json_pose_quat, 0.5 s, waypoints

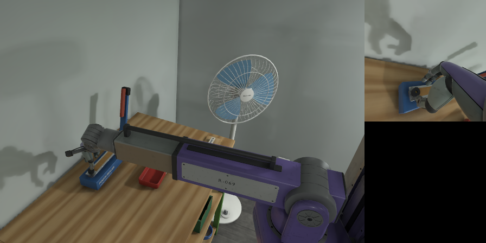R 768 -282 118, 0 0 -100, 55 -83 0, 36, tips 15 22 122, 23 73 123, 6 73 123, -9 31 78, -18 32 70. Base. Camera 385 493 860, 3 -83 -56, -100 -6 4
{"arm": {"position": [0.768, -0.282, 0.118], "rotation": [0.001, 0.958, 0.288, 0.001], "gripper": 0.036, "thumb": [0.015, 0.022, 0.122], "index": [0.023, 0.073, 0.123], "middle": [0.006, 0.073, 0.123], "ring": [-0.009, 0.031, 0.078], "little": [-0.018, 0.032, 0.070]}, "base": [0.000, 0.000, 0.000]}

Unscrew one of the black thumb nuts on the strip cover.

{"arm": {"position": [0.768, -0.281, 0.102], "rotation": [0.001, 0.991, 0.132, 0.002], "ring": [-0.009, 0.031, 0.077], "little": [-0.018, 0.033, 0.071]}}
